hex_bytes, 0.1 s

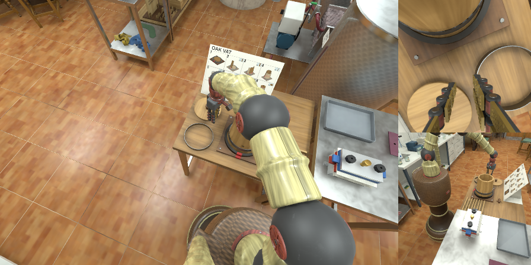R 84 874 523, 0 100 -4, -66 -2 -75, 30. Base. Camera 1759, 0 90 44, 100 0 0

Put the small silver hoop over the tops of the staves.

78387D81A7EC714807C5C800800800
